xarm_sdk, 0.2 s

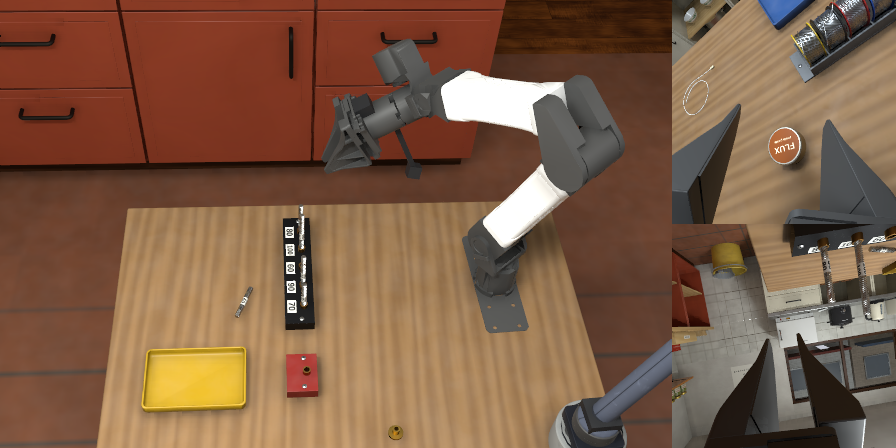R 318 -477 121, 88 6 -47, -7 100 -1, 24. L 286 300 111, 82 -11 -57, -49 -64 -59, 75. Camera 461 502 1129, -10 -64 -76, -99 11 4
right.set_servo_cartesian([318.1, -476.5, 121.3, -178.5, 61.9, -174.7])
right.set_gripper_position(268)
left.set_servo_cartesian([285.9, 299.9, 110.6, -134.2, -35.3, -68.2])
left.set_gripper_position(850)

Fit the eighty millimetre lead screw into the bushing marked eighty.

finish()
